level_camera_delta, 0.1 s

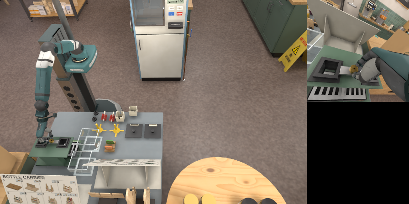R -723 1128 656, 24 97 -11, -44 0 -90, 13, tips 12 32 123, 17 64 126, 4 56 123. Base. Camera 2067, -4 76 64, 100 5 0

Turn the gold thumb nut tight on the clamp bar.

R504499498499501499487t508534484i503477491m501488493 B500500500
